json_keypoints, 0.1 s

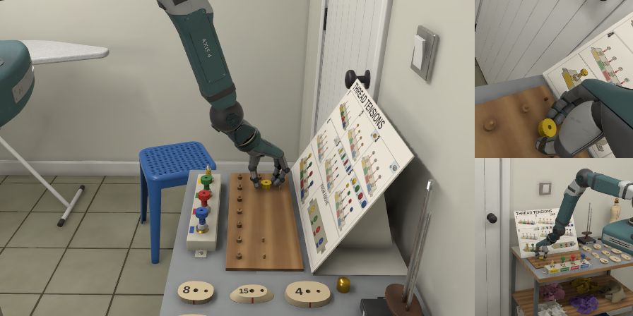R 647 109 25, 0 0 -100, 99 16 0, 33, tips 15 23 125, 21 71 126, 4 71 125. Camera 329 -836 615, 22 86 -46, 97 -25 0
{"arm": {"points": [647.4, 109.1, 144.8, 620.9, 104.7, 24.8, 673.4, 113.1, 24.7], "thumb": [14.6, 22.9, 124.6], "index": [20.7, 71.3, 125.5], "middle": [4.2, 70.9, 125.1]}}

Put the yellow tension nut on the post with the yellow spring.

{"arm": {"points": [647.4, 109.1, 144.6, 622.8, 105.2, 24.6, 671.7, 113.1, 24.6], "thumb": [14.6, 25.9, 124.6], "index": [20.7, 68.3, 125.5], "middle": [4.3, 68.9, 125.1]}}
